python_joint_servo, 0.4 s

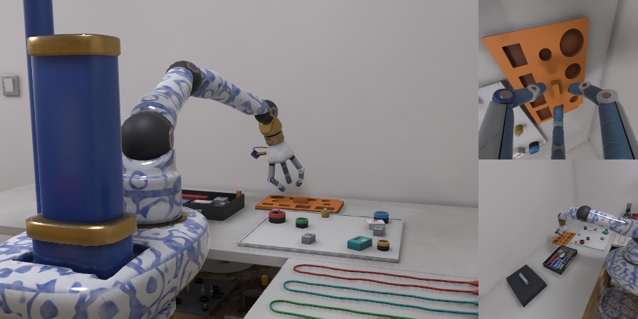R joints -16 65 -50 68 45 46 10, 714 -146 77, 29 -24 -93, 69 -62 37, 42, tips 0 -30 146, 24 14 146, -25 15 145. Torso joints 527. Base. Camera -862 -522 401, 93 32 -15, 33 -94 -1
arm.servo_j([-0.283, 1.131, -0.870, 1.179, 0.787, 0.806, 0.175])
arm.gripper.move(0.042)
arm.move_thumb(0.000, -0.030, 0.146)
arm.move_index(0.024, 0.014, 0.146)
arm.move_middle(-0.025, 0.015, 0.145)
torso.move(0.527)
base.move(0.000, 0.000, 0.000)

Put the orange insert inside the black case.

arm.servo_j([-0.085, 1.105, -0.668, 1.021, 0.674, 0.920, -0.446])
arm.gripper.move(0.045)
arm.move_thumb(0.000, -0.031, 0.147)
arm.move_index(0.027, 0.015, 0.147)
arm.move_middle(-0.027, 0.015, 0.147)
